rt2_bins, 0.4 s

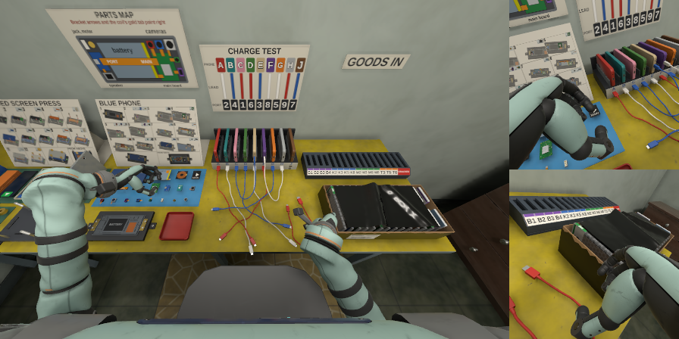R 312 -204 893, 39 16 -91, 37 -93 0, 32, tips 13 9 92, 13 71 92, 5 37 63. L 377 285 1012, 3 -57 -82, -100 -4 0, 14, tips 14 -21 91, 14 -58 91, 6 -37 62. Base. Head 0 49. Camera 96 1 1442, 62 0 -79, 0 -100 0

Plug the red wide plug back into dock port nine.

0 157 128 110 135 112 116 205 129 136 127 129 119 128 128 128 128 128 128 128 128 128 128 209 128 128 128 128 128 128 128 128 128 128 128 128 128 128
